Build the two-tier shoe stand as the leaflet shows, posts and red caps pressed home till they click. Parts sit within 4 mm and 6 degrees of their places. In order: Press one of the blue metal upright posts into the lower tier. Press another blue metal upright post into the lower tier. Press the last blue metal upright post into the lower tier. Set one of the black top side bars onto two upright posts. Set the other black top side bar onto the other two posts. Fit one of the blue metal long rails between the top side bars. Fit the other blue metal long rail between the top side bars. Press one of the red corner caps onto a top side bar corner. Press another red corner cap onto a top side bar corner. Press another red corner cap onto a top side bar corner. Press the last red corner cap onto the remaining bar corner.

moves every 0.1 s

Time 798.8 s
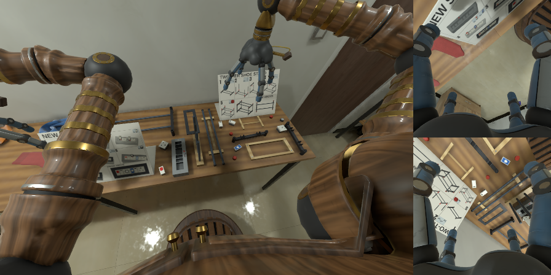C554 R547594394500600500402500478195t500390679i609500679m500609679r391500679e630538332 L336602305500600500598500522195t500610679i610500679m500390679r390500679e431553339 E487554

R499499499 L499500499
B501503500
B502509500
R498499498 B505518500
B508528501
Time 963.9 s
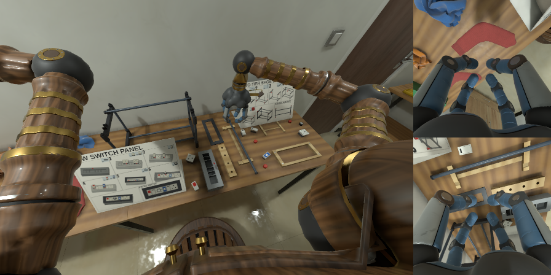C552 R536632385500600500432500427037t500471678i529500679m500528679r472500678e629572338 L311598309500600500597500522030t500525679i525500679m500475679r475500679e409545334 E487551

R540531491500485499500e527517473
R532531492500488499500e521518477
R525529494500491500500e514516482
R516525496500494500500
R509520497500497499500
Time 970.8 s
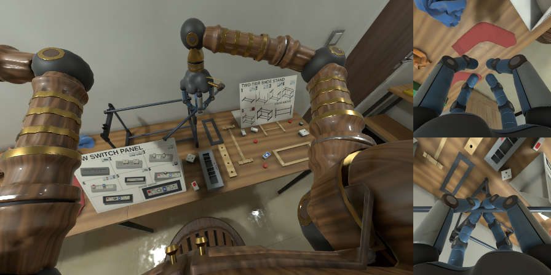C552 R486606377501600500401501486017t500480677i518498678m498517678r482501677e588551360 L311598309500600500597500522030t500525679i525500679m500475679r475500679e410545334 E487551

R448490496500517501500i492508496m507491495e451487510
R448493497500517501500
R448494497500517501500
R448496496501517501500e447497504
R448498496501517501500e448496501
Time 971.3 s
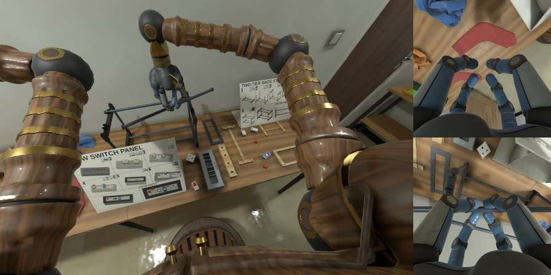C552 R457602375501600499402501519017t500480677i518498678m498517678r482501677e559545364 L311598309500600500597500522030t500525679i525500679m500475679r475500679e410545334 E487551

R449501496501518501500e449499499
R451505497501517501500e449502497
R458511498501514501500t499507497m508490495r507493497e458505496
R468516498501511501500
R481519498501507501500
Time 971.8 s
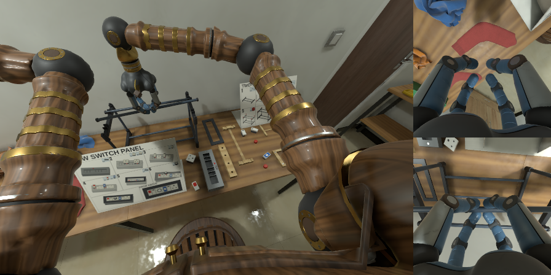C552 R432607374501600499412501547017t500481678i518498678m498517678r482501677e535546362 L311599309500600500597500522030t500525679i525500679m500475679r475500679e411545334 E487551

R492518499501503501500
R499514500
R502509499
R502504499
hold
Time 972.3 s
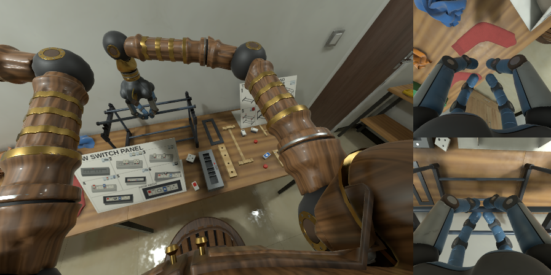C552 R429614374501600500413501549017t500481678i518498678m499517678r482501678e532550363 L311598309500600500597500522030t500525679i525500679m500475679r475500679e410545334 E487551

hold
hold
hold
hold
R503499499
hold
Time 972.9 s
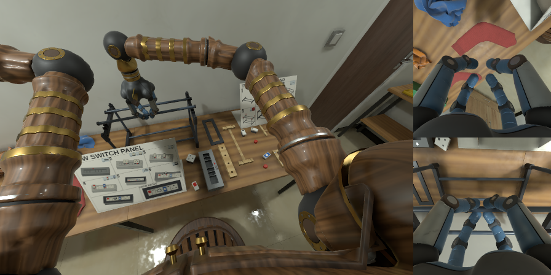C552 R429614374500600500413500549017t500481678i518498678m499517678r482501678e533550363 L311598309500600500597500522030t500525679i525500679m500475679r475500679e411545334 E487551

hold
hold
R502499500
R502501500500501500500
R502503499
R501504499
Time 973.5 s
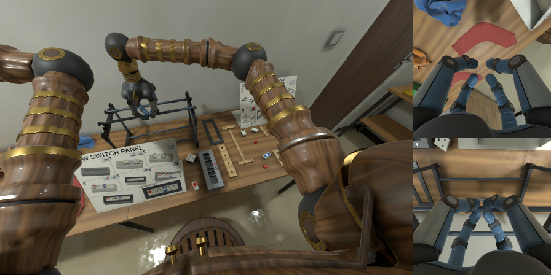C552 R429615374501600500413501550017t500481678i518498678m499517678r482501678e533551363 L311598309500600500597500522030t500525679i525500679m500475679r475500679e411545334 E487551

R501503499
R501503499e499500499
R502504499
R502504499
R502504499
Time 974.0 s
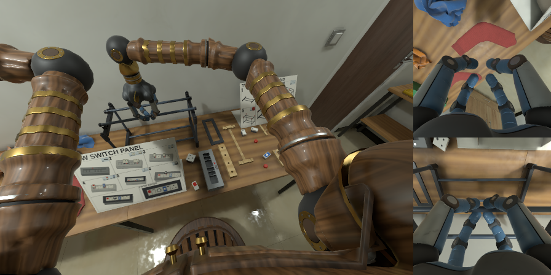C552 R429617374501600500413501550017t500481678i518498678m499517678r482501678e533551363 L311598309500600500597500522030t500525679i525500679m500475679r475500679e410544334 E487551

R501504499
R501504499
R501504499
R502504499
R502504499
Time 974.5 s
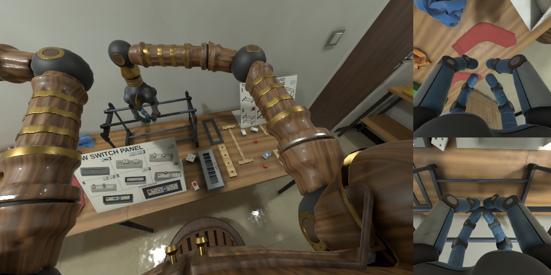C552 R430620374501600500413501550017t500481678i518498678m499517678r482501678e533552363 L311598309500600500597500522030t500525679i525500679m500475679r475500679e411544334 E487551

R501504499t499507496m508490494r507493496
R501499499
hold
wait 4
Rt499507496i492504496m505490495r506496497
Rt500503498i496503498m504495497r503497498
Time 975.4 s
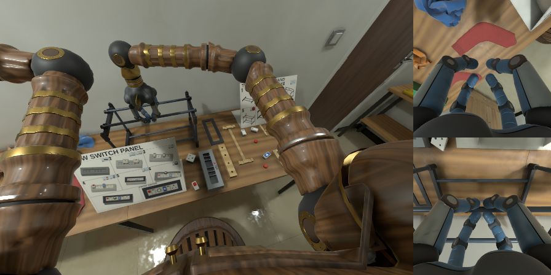C552 R429620374501600500413501550017t500481677i518498678m498517678r482502677e533553363 L311598309500600500597500522030t500525679i525500679m500475679r475500679e410544334 E487551

Rt500499500i500501500m501500500r500499500
Ri501500500m500501500r499500500
Rt500499500i502501500m501502500r498500500
Rt500498500i503501500m501502500r498499500
Rt500497500i504501500m501504500r496499500
Rt500492500i509502500m502509500r492499500
